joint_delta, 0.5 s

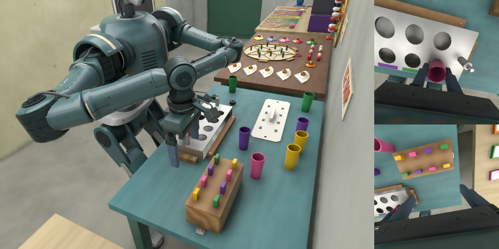R joints 90 71 -78 113 -85 101 -139, 400 -336 203, 0 1 -100, 1 -100 -1, 110. L joints 80 -3 -94 105 79 -90 107, 278 -97 75, 1 1 -100, -3 -100 -1, 41. Torso joints 370. Base. Camera 645 -785 627, -38 73 -57, 90 43 -5

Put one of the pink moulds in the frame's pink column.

L500500500500500500500512
